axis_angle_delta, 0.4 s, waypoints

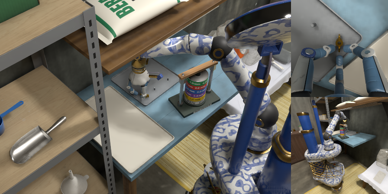R 353 458 788, 0 -3 -100, -62 79 -2, 22, tips 0 -20 145, 16 9 145, -16 9 145. Base. Camera -827 715 2091, 65 -16 -74, -23 -97 0

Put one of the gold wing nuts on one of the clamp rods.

position: 0.0 0.0 -0.1; rotation: 0.43 -0.27 0.86 0.1; gripper: 2.5; thumb: 0.0 -0.1 0.2; index: 0.2 0.1 0.2; middle: -0.2 0.1 0.2
